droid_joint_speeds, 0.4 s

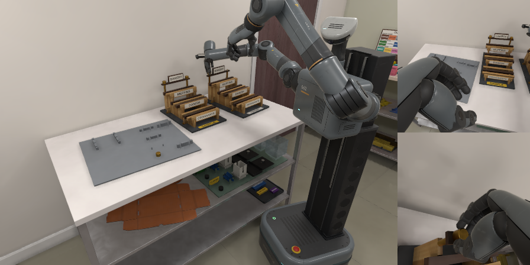R joints 9 110 -28 69 75 -78 77, 345 -829 217, -16 -2 -99, -15 -99 4, 16, tips 16 31 123, 25 64 124, 6 64 124, -13 41 59. L joints 100 56 -37 91 120 -90 47, 467 -4 522, -40 -34 -85, -76 64 10, 29, tips 17 -24 123, 26 -70 125, 6 -70 124, -15 -70 121. Torso joints 576. Base. Camera 885 898 728, -22 -85 -48, -96 27 -3

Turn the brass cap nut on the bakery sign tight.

[-0.18, 0.63, -0.58, 0.39, 0.77, 1.13, -0.62, 0.77, -0.001, -0.025, 0.005, 0.000, 0.018, 0.002, 0.000, 0.018, 0.004, 0.000, 0.000, 0.000, 0.01, -0.01, -0.01, -0.01, -0.01, 0.00, 0.00, 0.70, 0.000, 0.000, 0.000, 0.000, 0.000, 0.000, 0.000, 0.000, 0.000, 0.000, 0.000, 0.000, -0.001, 0.000, 0.000, 0.000]
